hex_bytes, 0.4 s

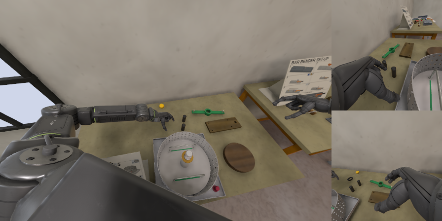R 493 367 293, -64 77 -2, -2 0 100, 63, tips 13 2 104, 20 77 106, 5 77 105, -8 34 56, -18 33 50. L 23 569 344, 44 84 -31, -56 -1 -83, 46, tips 13 1 105, 13 -80 105, 5 -37 62, -8 -33 55, -18 -33 50. Base. Head 21 52. Camera 724, 0 78 62, 100 0 0

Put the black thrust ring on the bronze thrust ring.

8008008008008008003958008008008008008008008008008008008008008008003EE5868359C27EB52D6C1800800800800800800800800800800800800800800800800800800800800
